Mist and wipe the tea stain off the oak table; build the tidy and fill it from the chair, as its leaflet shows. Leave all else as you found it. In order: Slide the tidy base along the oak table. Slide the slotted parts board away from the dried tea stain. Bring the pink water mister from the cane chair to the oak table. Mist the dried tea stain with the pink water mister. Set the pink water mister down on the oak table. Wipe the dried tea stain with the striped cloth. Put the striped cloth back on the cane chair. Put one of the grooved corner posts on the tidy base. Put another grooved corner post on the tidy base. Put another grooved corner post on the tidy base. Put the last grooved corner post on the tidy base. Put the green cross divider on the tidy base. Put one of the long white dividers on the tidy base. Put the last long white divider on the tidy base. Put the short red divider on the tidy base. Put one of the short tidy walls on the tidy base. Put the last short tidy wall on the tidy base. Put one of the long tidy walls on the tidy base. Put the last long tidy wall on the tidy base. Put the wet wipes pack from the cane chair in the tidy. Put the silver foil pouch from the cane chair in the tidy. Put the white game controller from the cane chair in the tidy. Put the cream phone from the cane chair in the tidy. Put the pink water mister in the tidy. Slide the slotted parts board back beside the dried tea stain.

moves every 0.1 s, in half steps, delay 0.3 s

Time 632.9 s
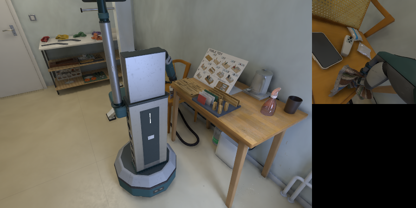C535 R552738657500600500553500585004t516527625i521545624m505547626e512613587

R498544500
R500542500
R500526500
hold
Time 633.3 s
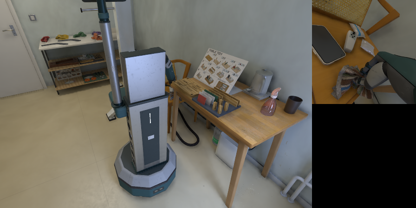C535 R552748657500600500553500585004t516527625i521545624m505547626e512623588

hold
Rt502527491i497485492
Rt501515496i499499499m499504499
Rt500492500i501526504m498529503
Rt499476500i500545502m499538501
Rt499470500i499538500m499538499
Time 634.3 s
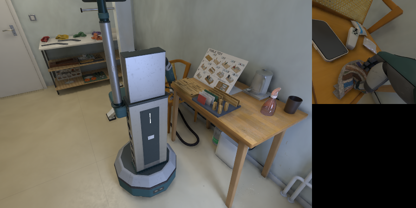C535 R552752657500600500553500585067t515505625i521587627m504587627e512627588

hold
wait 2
R500476500
R500450500
R500422500
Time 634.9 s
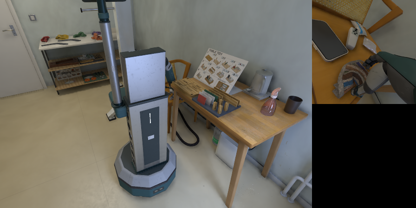C535 R552752657500600500553500585075t515502624i521592625m504592625e512627588

R500408500
R500398500
R500404500
R500440500
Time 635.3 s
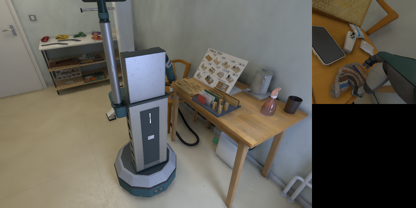C535 R552740657500600500553499585075t515502624i521592625m504592625e512613587

R500478500
hold
hold
hold
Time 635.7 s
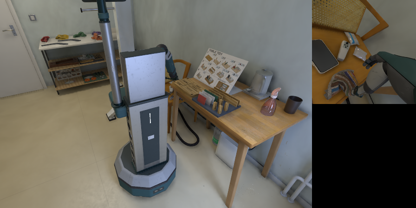C535 R552724657501600501553499585075t515502624i521592625m504592625e511602585

Rt500498500i499502501m500494499
Rt500494500i498507500m500477491
Rt500490499i496511499m501457470
Rt500489498i495511498m502460456
Rt500492499m502477464
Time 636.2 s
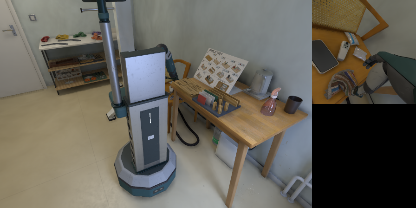C535 R552724657500600500553500585075t515501624i521592625m504591625e511602585

hold
Rm501498493
Rm500500495
R498492500500498500500t500510502i500494502
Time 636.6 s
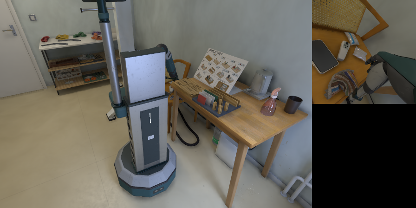C535 R552724657500600500553500585071t515488623i515606624m506544581e511602585

R494458492498488492500t500516501i500488502
R488418484496478484500
R484396480496474480500t500510500i500488500
R484396482494472480500t500512500i500490500
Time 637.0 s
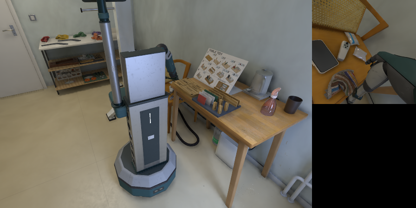C535 R551723657501600500552500585065t515493624i515603625m506543575e510599585

R484398482494472478500t500514500i500490500
R484396480494472478500t500512500i500489500
R484394478492472478500t500510500i500490500
R484396480492474478500t500509500i500489500
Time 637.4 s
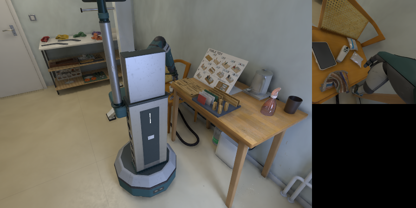C535 R549703653516599498535496594041t515510625i515587626m506543575e504580578

R484398480494474478500t500500499i500497499
R484398480494474478500t501509498i501488498m500500498
R484396478492474478500t500501499i500496499m500500499
R486404480492476480500t501511498i501488498m500500498
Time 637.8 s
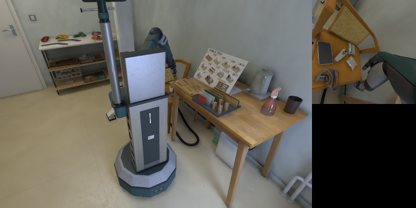C535 R546683649530595498518496598023t515521625i515576626m506543575e499568570

R492440486496484486500t500499501i500501501m500500501
R498478496t500505499i500495499m500500499
Rt499495501i499504501m500500501
Rt500497501m500500501
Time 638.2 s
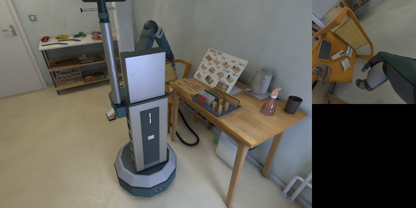C535 R544662645545589501499499600014t515526623i516567624m506543573e491556558

B499500499
B497500491
B493500475
R502498498 B489500456
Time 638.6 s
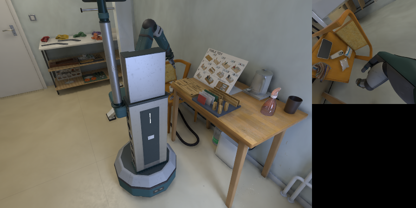C535 R543659644547588502496500600014t515526624i515567625m506543574e490554556

R504498498 B486501442
B484501434
B483501433
R500500500500500502500 B483501437
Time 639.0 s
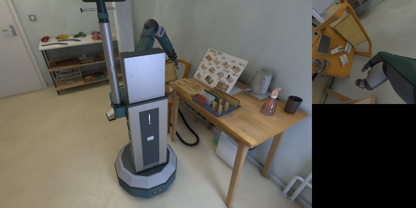C535 R554659637547588499503500600016t515525624i515569625m506543574e494554553

B486501447
R500500500500500500500 B490500462
R498500502 B495500481
hold
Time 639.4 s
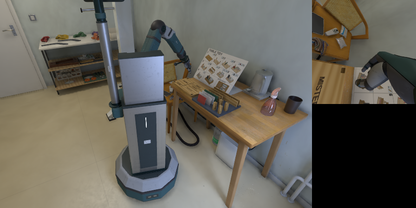C535 R583659610545588489524500597016t515525624i515569625m506543574e508554539

R498500502
hold
hold
R522498460500508500500
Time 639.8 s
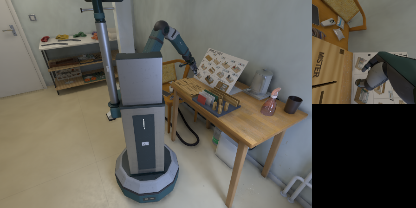C535 R588659602545588486529500596016t515525624i515569625m506543574e509554536

R543498419500518500500
R555496397500522500500
R555496397500522500500
R553496395500522500500
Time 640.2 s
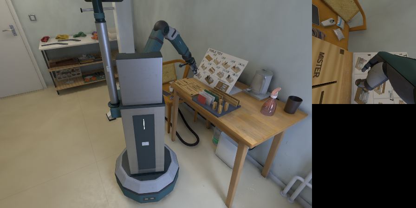C535 R591659598544588485532500595016t515525624i515569625m506543574e510553534

R551496391500522500500
R547498389500522500500
R541498388500522500500
R537496388500522500500
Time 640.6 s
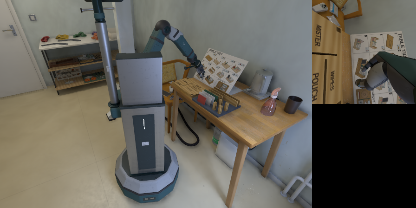C535 R602658577541588478547500588016t515525624i515569625m506543574e512552527

R533494386500522500500
R529496384498524500500
R523498382498524500500
R517498380498524500500
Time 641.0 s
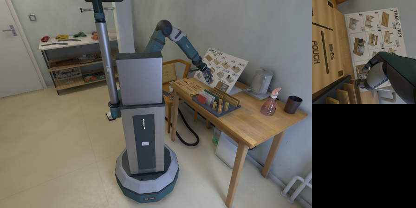C535 R609658557538588473559500581016t515525624i515569625m506543574e513551521

R513496380500524500500
R509494382500524500500
R505496380498524500500
R501498380498522500500
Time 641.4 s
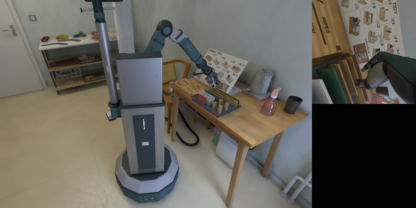C535 R613658533532589467572500569016t515525624i515569625m506543574e513550514

R501498388498522500500
R501498426
R500498466500506500500
hold
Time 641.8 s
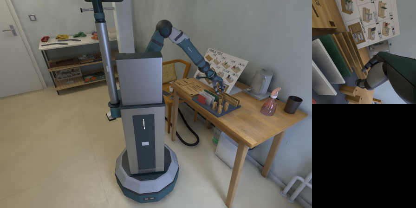C535 R614657510526589462583500556016t515525624i515569625m506543574e513550508

hold
hold
hold
hold
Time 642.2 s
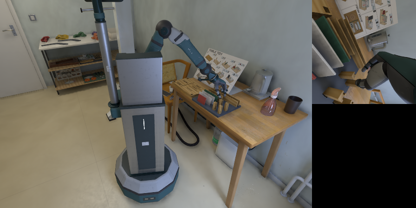C535 R614656500523589460586500551016t515525624i515569625m506543574e513549505

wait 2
R498522502498498498500
R496542502496496498500
R498546502
R500534502
R498530502
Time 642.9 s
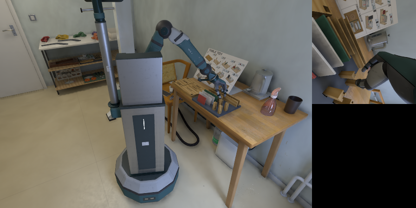C535 R614658500524588460586500551016t515525624i515569625m506543574e513550505

R498526500
R500518500
hold
hold
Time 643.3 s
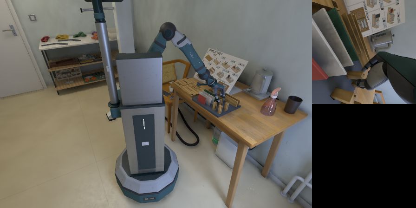C535 R614666500525588459585500552016t515525624i515569625m506543574e518553505

hold
Rt500506500i500496500
hold
Ri500496500
Rt500504500i500496500
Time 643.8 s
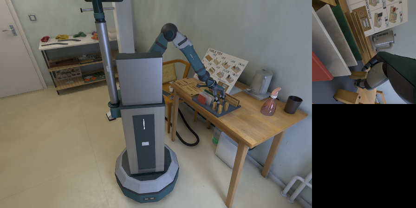C535 R614668500525588459585500552015t515526624i515568625m506543574e520554505

Rt500504500i500496500
Rt500504500i500496500
Ri500496500
Rt500503499i500497499
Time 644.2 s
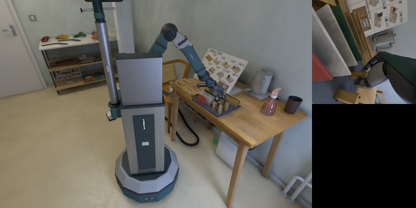C535 R614668500525588459585500552006t515532625i515563625m506543574e520554505

Rt500507498i501493498m500500497
Rt500509497i501492497
Rm500500497
Rt501510497i502491497m500500497
Rm500500497
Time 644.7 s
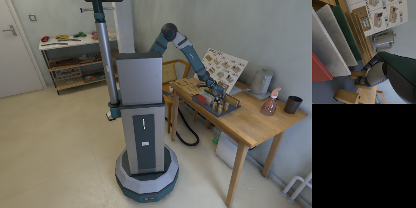C535 R614668500525588459585500552005t515533625i515562625m506543574e520554505

Rm500500497
hold
R500492500m500500497
R500482500
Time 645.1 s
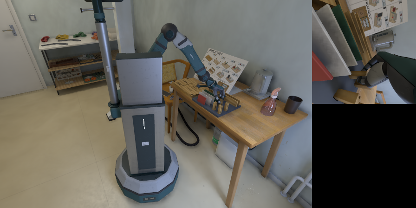C535 R614668500525588459585500552004t515534624i516561625m506544569e520554505

R500460500
R500432500m500500497
R498410500
R498402500
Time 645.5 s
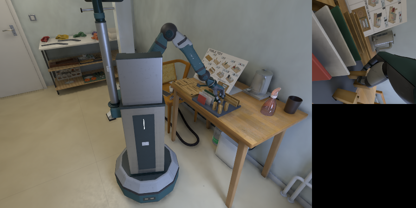C535 R614666500525588459585500552004t515534624i516561625m507544566e519553505

R500422500m500501499
R502462500t502510497
hold
hold
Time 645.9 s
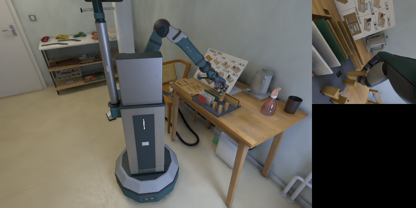C535 R613650500525588459585500552004t515534624i516561625m507544564e508547505

hold
B499500500
R500500500 B494500503
B487500508
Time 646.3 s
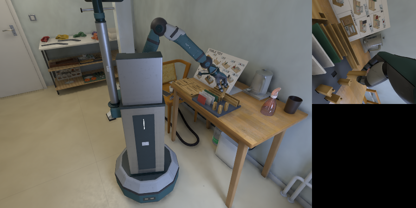C535 R614645500525588459585500552004t516534624i516561625m507545563e505546505

B480500513
B474500517
B468499522
B462499526
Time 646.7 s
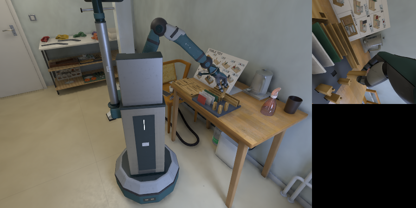C535 R614645499526588459584500554004t516534624i516561625m507545563e506546501

R500498500 B456499529
B450499532
B445498537
R500500500 B440498541
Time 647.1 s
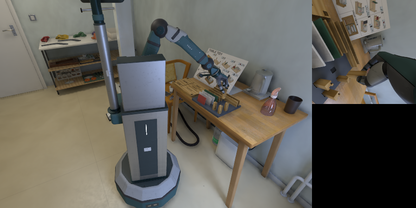C535 R614645496528588461581500559004t516534624i516561625m507545563e506546492

R500500502500500500500 B436498543
B433497545
R500500500 B430497548
B428497548
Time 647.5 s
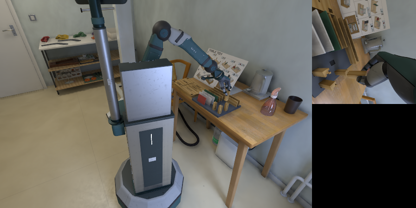C535 R617645486533588464573500568004t516534624i516561625m507545563e511546467

B426497549
B424496551
B424496551
B424496550
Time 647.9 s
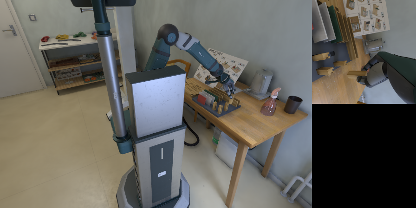C535 R621645478537588469565500576004t516534624i516561625m507545563e516546449

B425496550
B426496549
B427497547
B430497545
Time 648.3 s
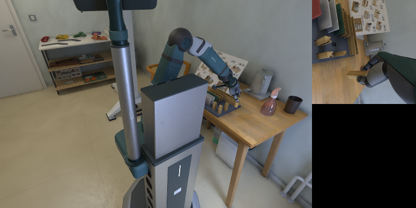C535 R627645468541588475551500586004t516534624i516561625m507545563e531546419

B433497545
B437497543
B441497539
B446498536
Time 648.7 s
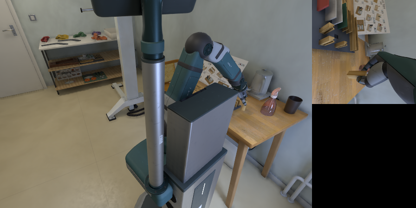C535 R634645460544588481540500592004t516534624i516561625m507545563e542546402

B451498531
B456498528
R500500500 B462499525
B468499520
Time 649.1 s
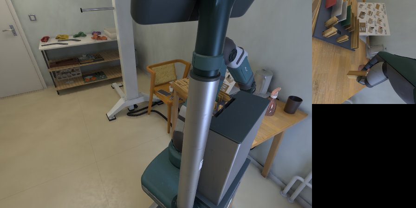C535 R640645455546588486529500596004t516534624i516561625m507545563e556546386

B475499516
R500500500 B481499512
B488499507
hold
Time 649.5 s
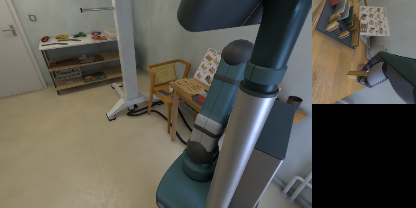C535 R645645451547588490521500598004t516534624i516561625m507545563e566546376

hold
hold
hold
hold
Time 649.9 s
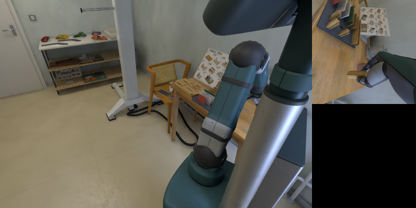C535 R647645449547588490519500598004t516534624i516561625m507545563e570546373

hold
hold
hold
R484500540500492500500 B500500500
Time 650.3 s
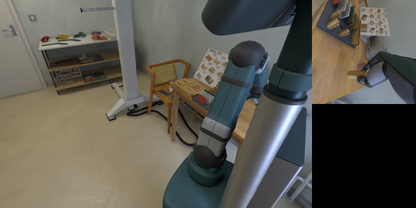C535 R647645449547588491519500598004t516534624i516561625m507545563e570546373

R469500582500484500500
R459502602500482500500
R457500603502482500500
R453498601502482500500
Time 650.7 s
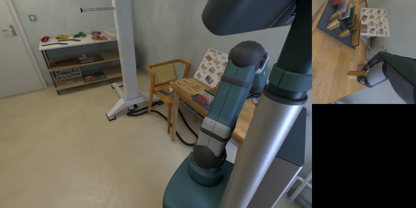C535 R645645452547588492517500599004t516534624i516561625m507545563e570547374

R449500601502482500500
R443500599502482500500
R439500597502482500500
R435500595504484500500
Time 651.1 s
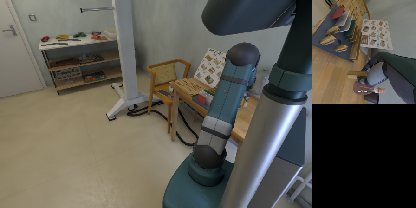C535 R637645473548588498504500600004t516534624i516561625m507545563e571551384

R433502591504484500500
R429502589502484500500
R427502587502484500500
R423502583502484500500
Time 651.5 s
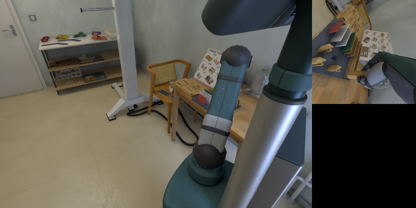C535 R626645493548588505492499600004t516534624i516561625m507545563e571555393

R421502579502484500500
R417502577502484500500
R417504575502484500500
R413504571502484500500
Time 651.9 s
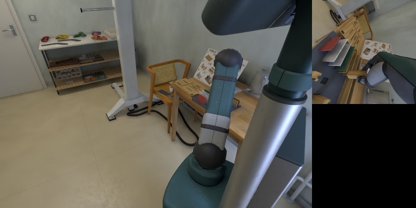C535 R612645511547588511480498598004t516534624i516561625m507545563e568561403

R411502569502484500500
R409502565502486500500
R409504563502486502500
R409504563502486500500
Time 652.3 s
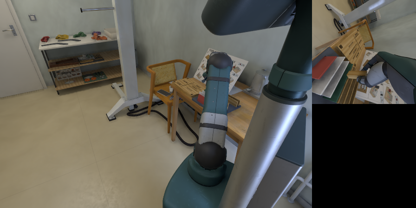C535 R595646527545588517469498595004t516534624i516561625m507545563e564568411

R413502557502486500500
R442500537
R476500514
hold
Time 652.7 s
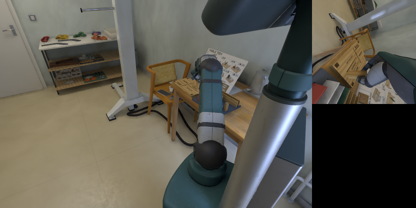C535 R576647540543588522459497591004t516534624i516561625m507545563e558576420

hold
hold
Rt503510497i501490497
R498498500500500500500
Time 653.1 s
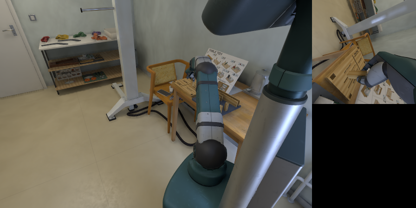C535 R569647545542588524456496590004t516534624i516561625m507545563e555580423

hold
hold
Rt500510497
hold
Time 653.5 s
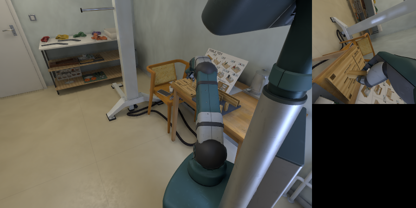C535 R569647545542588524456496590004t518534624i516561625m507545563e555580422

hold
R506520488498498498500
R512542478496496494500
R510558484
